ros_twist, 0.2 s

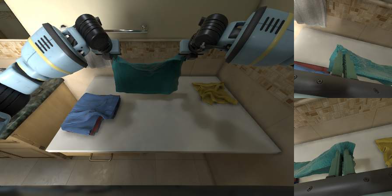R 705 -192 1119, 77 2 -64, 2 -100 -1, 6. L 705 172 1119, 77 2 -64, 2 -100 -1, 4. Base. Head 0 46. Camera 187 0 1330, 70 0 -72, 0 -100 0

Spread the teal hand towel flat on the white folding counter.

right_twist: {linear: {x: 0.010, y: -0.023, z: -0.001}, angular: {x: 0.00, y: 0.00, z: 0.00}}
right_gripper: {position: 0.007}
left_twist: {linear: {x: 0.010, y: -0.020, z: 0.000}, angular: {x: 0.00, y: 0.00, z: 0.00}}
left_gripper: {position: 0.000}
cmd_vel: {linear: {x: 0.000, y: 0.000}, angular: {z: 0.00}}
head: {pan: 0.00, tilt: 0.00}
